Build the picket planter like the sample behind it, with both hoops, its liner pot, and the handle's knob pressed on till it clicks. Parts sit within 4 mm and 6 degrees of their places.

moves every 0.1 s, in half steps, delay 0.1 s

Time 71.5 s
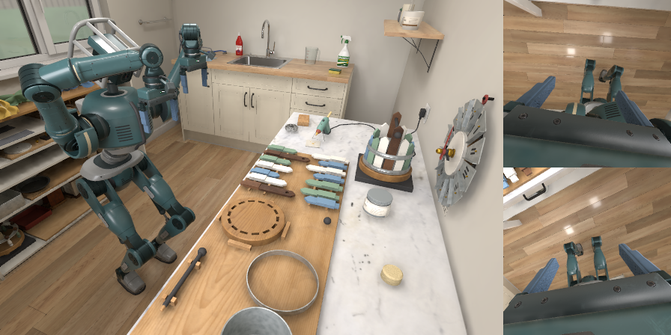C532 R425596463499600500448500415110e355555438 L440590544499600501448500414110e427555615

hold
R500496500 L500496500
R500486500e500486500 L500486500e500486500
R500472500e500470500 L500472500e500470500
R500458500e500458500 L500458500e500458500
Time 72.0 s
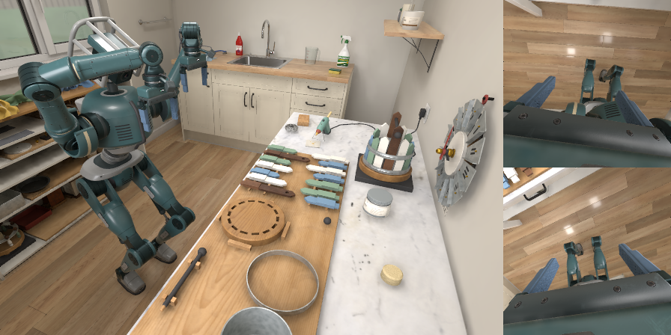C532 R425593463499600500448500415110e355552438 L440586544499600501448500414110e426552615

R500450500e501456502 L500450500e499454498
R500446500e501456502 L500446500e499454498
R500452500e501456502 L500452500e499456498
R500458500e500458500 L500458500e500458500
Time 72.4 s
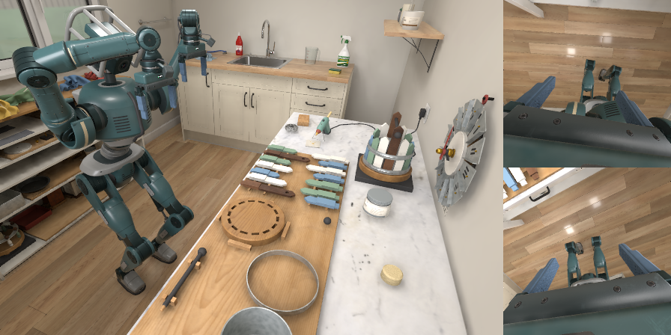C532 R425582463499600500448500415110e356543439 L440575544500600500448500414110e426543615

R500460500e500458500 L500460500e500458500
R500460500e500458500 L500460500e500458500
R500460500e500458500 L500460500e500458500
R500458500e500458500 L500458500e500458500
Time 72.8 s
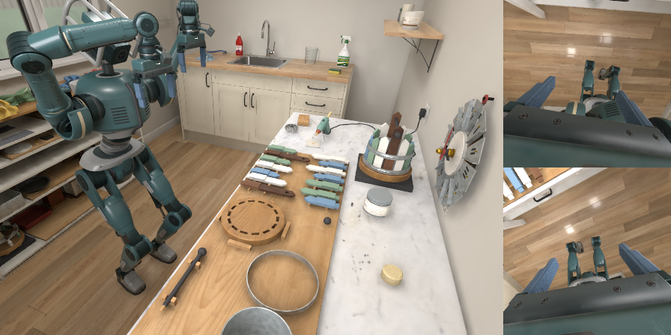C532 R425575463499600500448500415110e356536439 L440568544499600501448500414110e426536615

R500458500e500458500 L500458500e500458500
R500458500e500458500 L500458500e500458500
R500460500e500458500 L500460500e500458500
R500466500e499460498 L500466500e501460502
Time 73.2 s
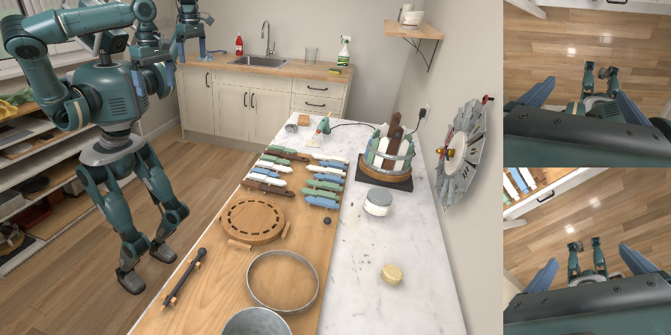C532 R425564463499600500448500415110e355525439 L440558544499600501448500414110e426525615

R500478500e499466496 L500478500e503468503
R500490500 L500490500
R500498500
hold
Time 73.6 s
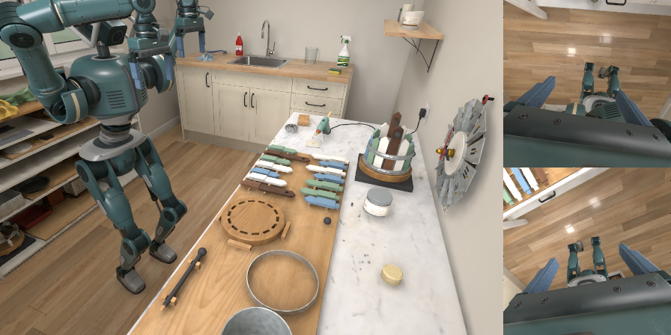C532 R425562463499600500448499415110e355521438 L440555544499600501448500414110e427521615

hold
hold
hold
B506498502
B514494504
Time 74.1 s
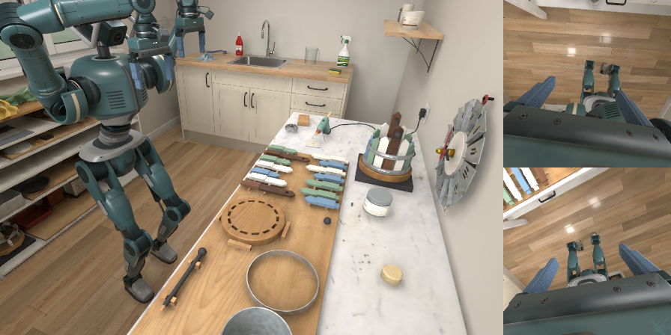C532 R425561463499600500448500415110e356521438 L440555544500600500448500414110e427521615

B525489507
B534486509
B542482512
B549480514
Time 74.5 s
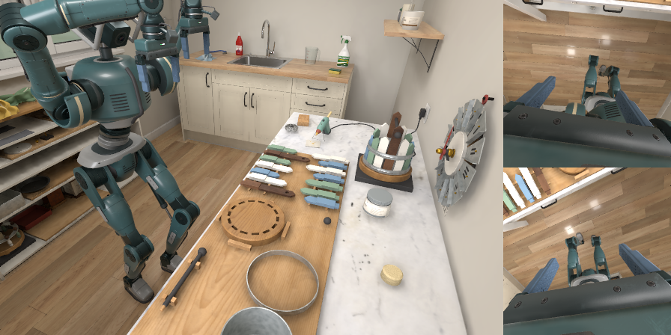C532 R436562453499600500450499413110e367521426 L449555535500600500451500413110e433521605

B555477516
B560476517
B563474518
B564474518
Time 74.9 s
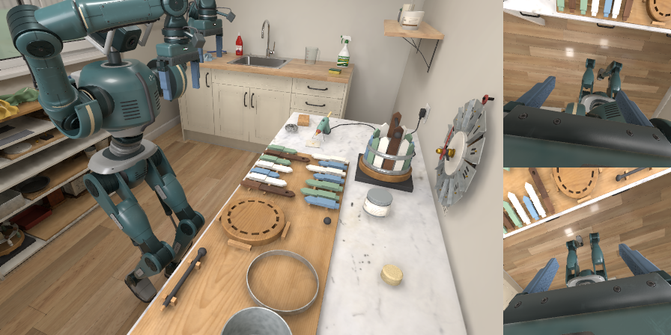C532 R453562438499600500454500411110e383521411 L462555520500600500454500411110e442521592

B563474518
B562475518
B559476517
B554478516
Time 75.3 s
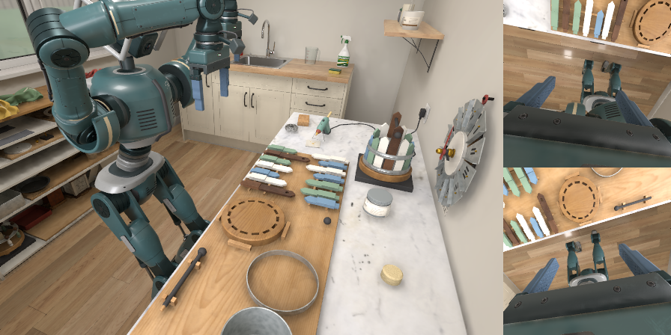C532 R479562419499600500459500409110e413521385 L483555501499600501460500408110e461521569

B548480514
B540483512
B532487509
B523491506
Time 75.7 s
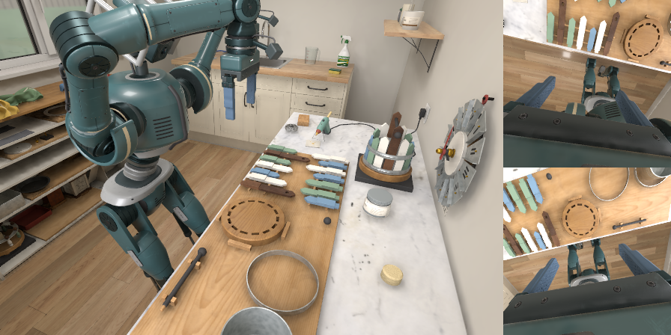C532 R495562408499600500463500407110e430521372 L496555490499600501463500407110e471521558

B513494504
hold
hold
hold
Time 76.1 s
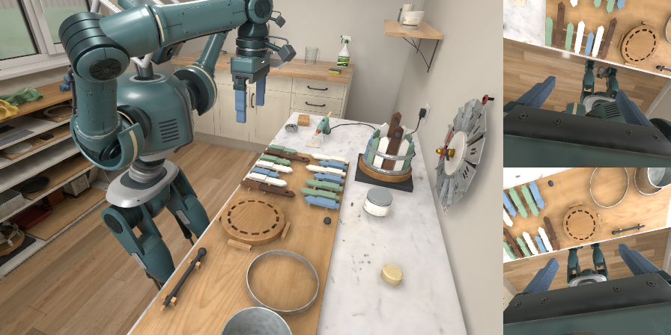C532 R497562406499600500463500407110e433521369 L498555488499600501464500407110e473521556

hold
hold
hold
hold
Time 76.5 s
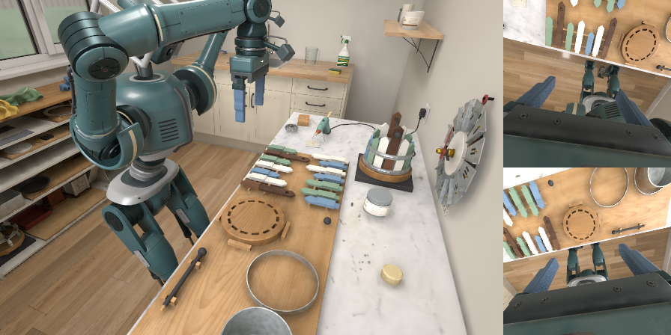C532 R497562406499600500463500407110e433521369 L498555488499600500464500407110e473521556

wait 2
R501500502
R500502506504504500500
R502504516511508500500
R505506524517510500500
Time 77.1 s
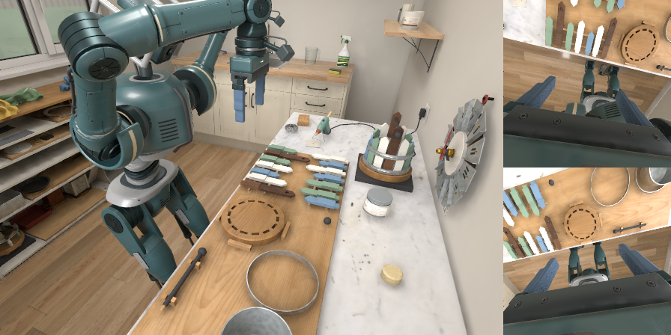C532 R497562408499600503461503408110e433521369 L498555489499600500464500407110e473521556

R506508532522514500500
R508508542529520502500
R507504551534526506500e505510490
R510500558542532507500e504510488
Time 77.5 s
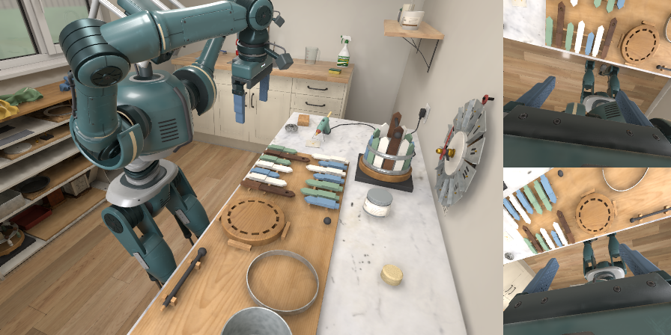C532 R499563416499597523448519417110e434523367 L498555488499600500464500407110e473521556

R512494564547538512500e504514483
R513484568552542518500
R516474569556548523500
R520462569561552530500
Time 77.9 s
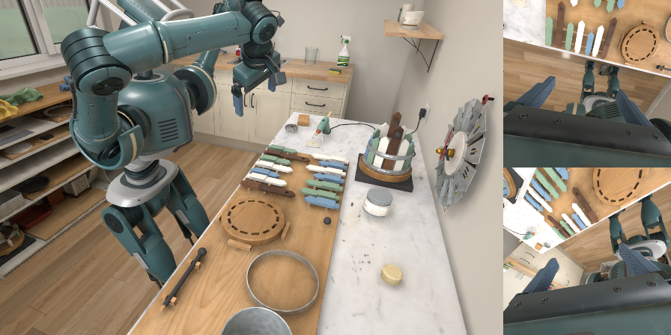C532 R502560431501582557423537448110e436527363 L498555488499600500464500407110e473521556

R526450563567556540500
R534440553571558550500
R543430539574560559500
R554424522579560570500e503530475
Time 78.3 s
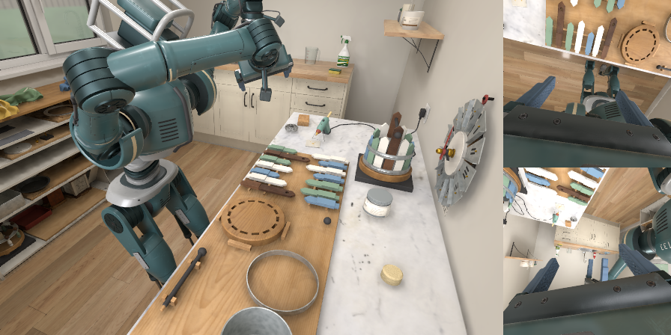C532 R509548442510546588402517502110e438533358 L498555488499600500464500407110e473521556

R564424499582560580500
R577430477586558589500
R587440453591554597500
R594460431594550603500
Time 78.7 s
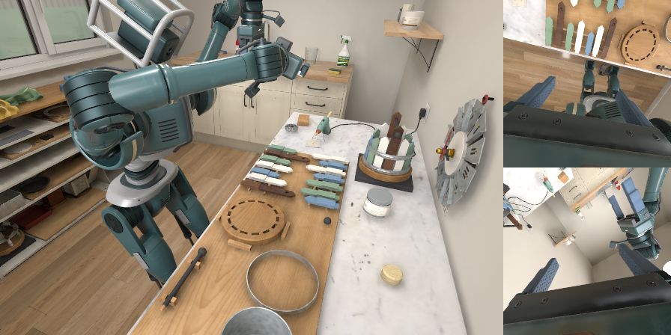C532 R525533438536502593423444531110e438540352 L498555488499600500464500407110e473521556

R597484413598548608500
R596512398602544613500
R590544388606542613500
R579576383609540614500
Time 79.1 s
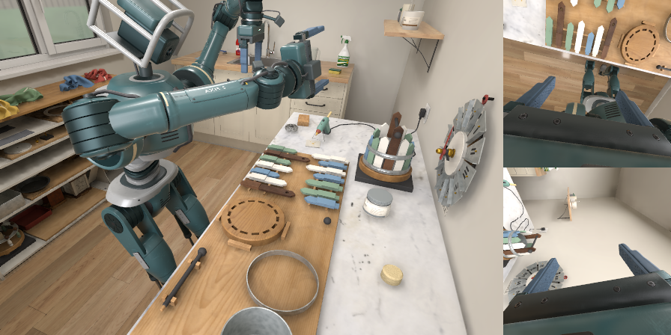C532 R545535418572485568497402482110e438549347 L498555488499600500464500407110e473521556

R564606387611538616500
R542630398611540614500
R526638402592544599500
R514632398562548583500
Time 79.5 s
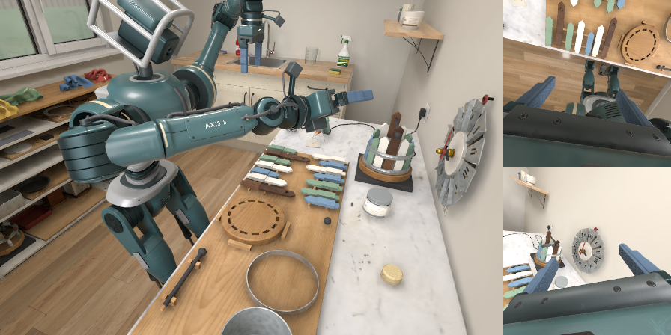C532 R555561395591512539541463416110e436558342 L498555489499600500464500407110e473521556

R500622395543550573500
R482618400537550567500e491524488
R466616408534550566500e491530488
R452612416531550563500e492526490
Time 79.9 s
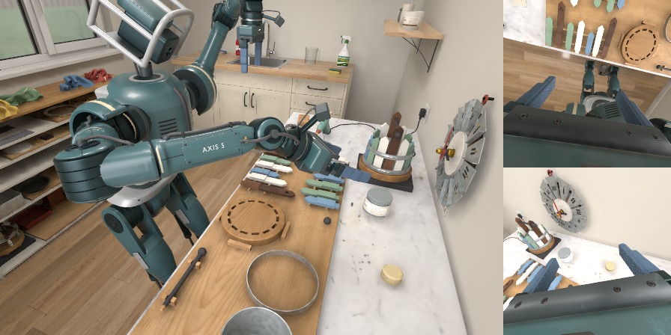C532 R551587374585550515514507401110e434564339 L498555488499600500464500407110e473521556

R442600424527548558500e490522491
R433592432524546555500e490522491
R427582440521544554500e495522493
R424574448518542551500e493520494
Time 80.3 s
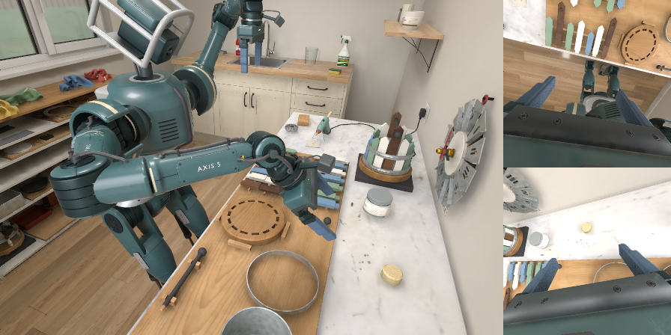C532 R538606360561579502474523406110e432568337 L498555488499600500464500407110e473521556

R422562455514538548500e492516495
R422554464513536544500e492516495
R425542471511534541500e492516495
R428536474508530538500e494516496
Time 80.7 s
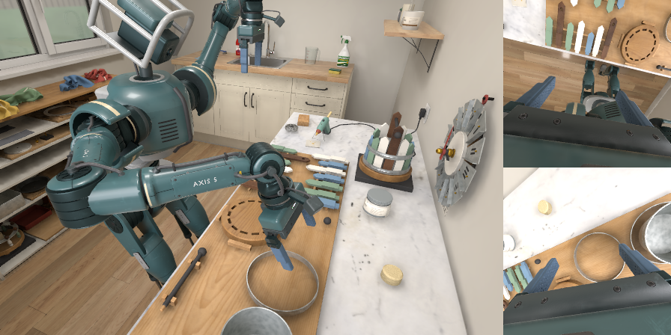C532 R521618352532595498443518420110e430572336 L498555488499600500464500407110e473521556

R436528478507526534500e497514497
R442522484505522530500e492510497
R450516487506520526500e495508498
R457512489504516520500e495506498
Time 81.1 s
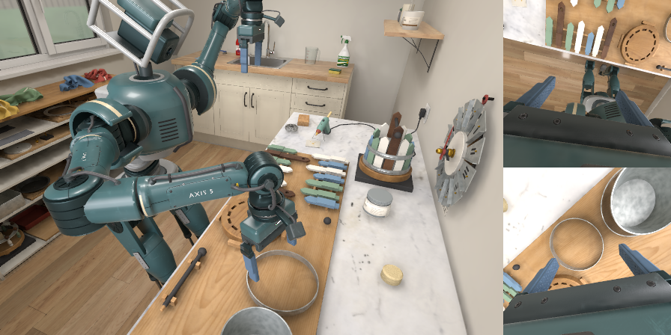C532 R508623348510599499427507432110e429574335 L498555488499600500464500407110e473521556

R467508491502512516500e497504499
R474504495501508513500e497504499
R484504498501506508500
R493502498
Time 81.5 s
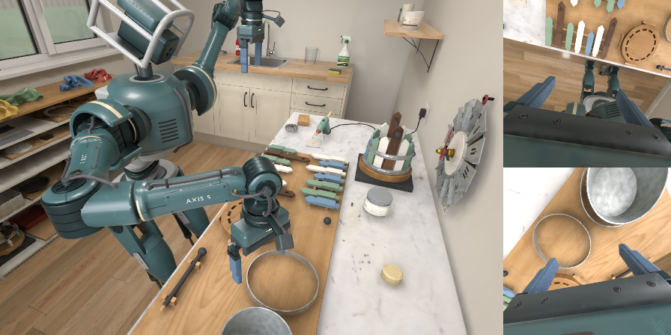C532 R503624347501600500422501437110e428575335 L498555488499600500464500407110e473521556

hold
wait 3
L499500498498498501500
L499502496494492502500
L499504492488488502500
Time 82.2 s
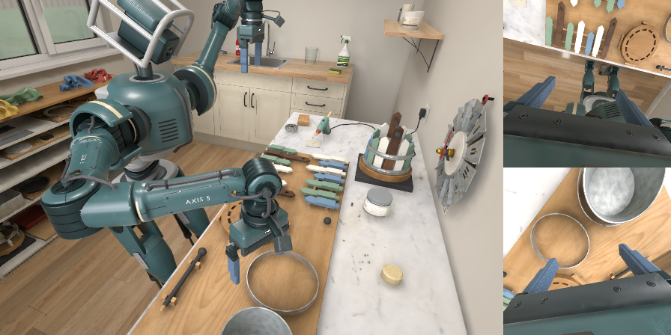C532 R503624346500600500422500438110e428576335 L498555488499600499465499406110e472521556

L498504488482482505500e487504516
L498502484479476506500e481504518
L496500480473472508500e482506520
L497498475468466512500e482512524
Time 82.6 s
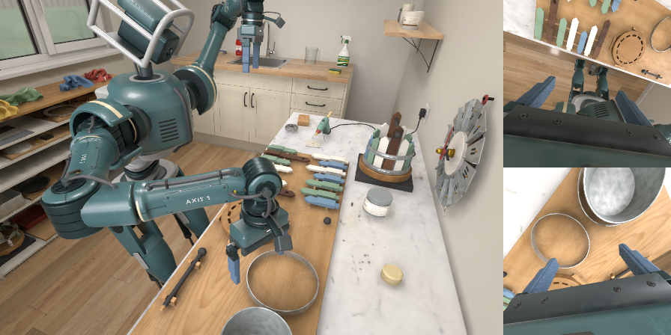C532 R503624346501600500422500438110e428575335 L497556485497599486479485403110e470522560

L500494472463460516500e481514529
L501488470460456520500e480518531
L505482468456452524500e477522535
L509474469451448530500e475526535
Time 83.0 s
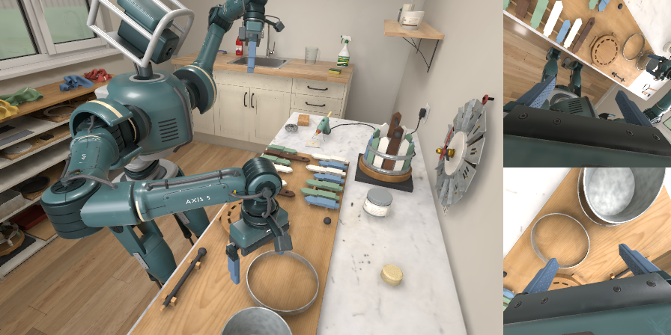C532 R503624346501600500422500438110e428575335 L497554479493591458512459410110e465526566

L514464469445444536500e476530537
L521456472442442544500e477534539
L530446478439440552500e478538538
L538438487435440560500e478542538
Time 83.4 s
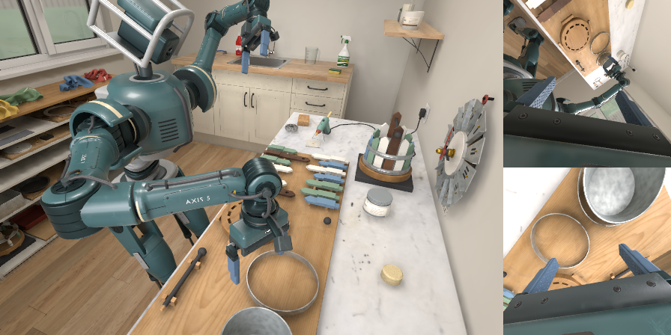C532 R503624346501600500422501438110e428575335 L501546473495564424559440446110e460533574

L547434499432440567500e481548540
L558434512428444573500e485550538
L570436526424446581500e490552534
L580446540423450588500
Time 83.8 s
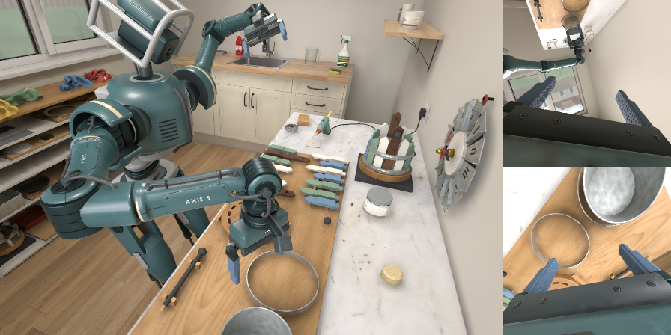C532 R503624346501600500422501438110e428575335 L512532473512520403595469505110e457543582

L587462552420454593500
L590482561420460598500
L595506568419464600500
L595534568418466603500
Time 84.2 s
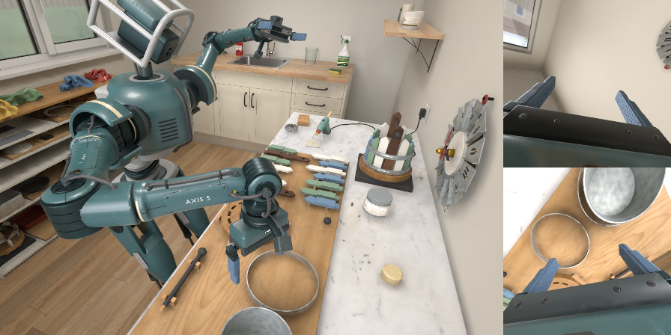C532 R503624346501600500422501438110e428575335 L530526485543484411582549531110e457555587

L589564562420470604500
L576592552423472605500e521554509
L563614540427472605500e523546504
L548636524430474607500e530546501
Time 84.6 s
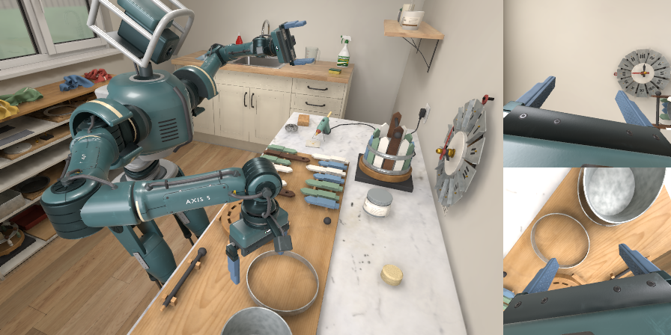C532 R503624346501600500422500438110e428575335 L548541496575486435516599497110e461567590

L529656504431476610500e543546494
L509668479435476613500e557548491
L485670456444478614500e567546480
L462662442455480610500e572540474
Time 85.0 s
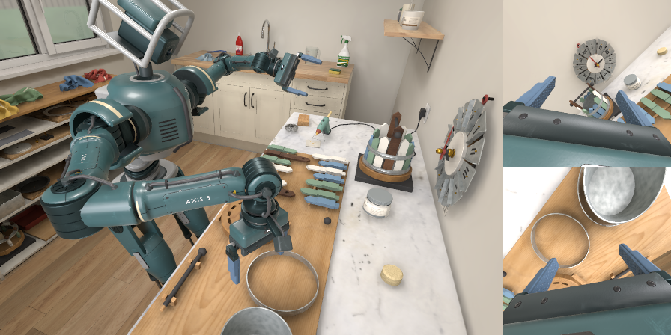C532 R503624346501600500422500438110e428576335 L552574495582524447447568449110e472577588

Re501498502 L443650441467478603500e571532468
L425636445481478595500
L414620454493478586500e567522461
L405606466504478578500e560502462
